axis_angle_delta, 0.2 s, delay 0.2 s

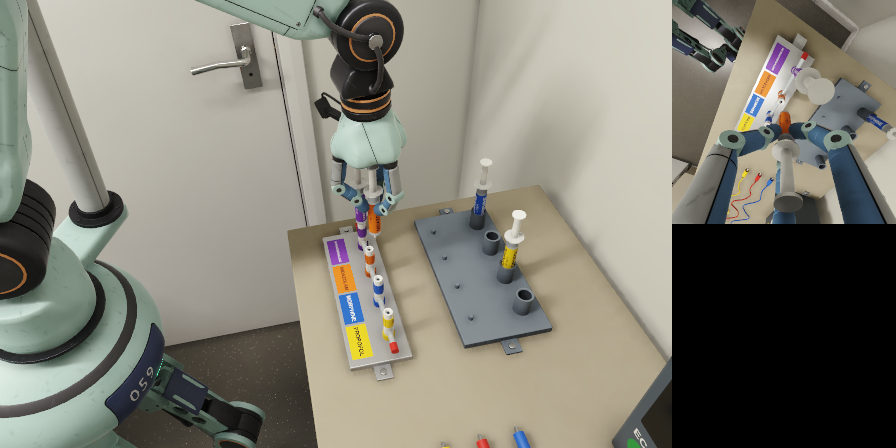R 392 209 169, 1 0 -100, 91 41 1, 10, tips 0 -12 146, 12 8 146, -11 7 146. Base. Camera 517 -303 650, -24 67 -70, 96 25 -9

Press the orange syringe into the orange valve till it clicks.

position: -0.6 -0.3 -0.1; rotation: -0.17 0.98 0.08 0.4; gripper: 0.0; thumb: 0.0 1.3 -0.7; index: -1.8 -1.1 -1.1; middle: 1.7 -1.0 -1.1
